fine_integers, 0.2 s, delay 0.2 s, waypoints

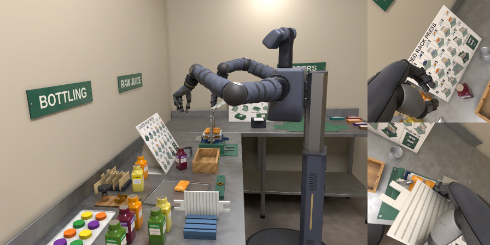R 426 -64 1138, -40 -10 -91, 91 -12 -39, 96, tips 15 -16 120, 22 112 120, 4 107 125, -12 111 119, -28 106 101. L 502 319 1167, 0 0 -100, -97 26 0, 20, tips 15 -29 125, 23 -64 125, 7 -64 125, -10 -40 66, -21 -39 59. Base. Camera -156 1631 1414, 44 -87 -21, -90 -44 -5
42625,-6402,113769,-21440,-19334,5559,9600,1506,-1606,12032,2200,11212,12018,441,10742,12456,-1210,11099,11866,-2774,10638,10074,50181,31890,116666,-19132,24913,40,1954,1519,-2948,12467,2343,-6383,12535,662,-6421,12529,-985,-4024,6576,-2108,-3879,5930,0,0,0

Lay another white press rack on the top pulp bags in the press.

47345,-8339,111938,-20140,-22940,2528,9600,1404,-907,12231,2185,10443,12298,465,10157,12557,-1210,10699,12066,-2852,10672,9984,50168,31917,116729,-19132,24910,42,1934,1557,-2883,12410,2440,-6356,12554,612,-6397,12528,-989,-4030,6595,-2098,-3894,5854,21,0,10
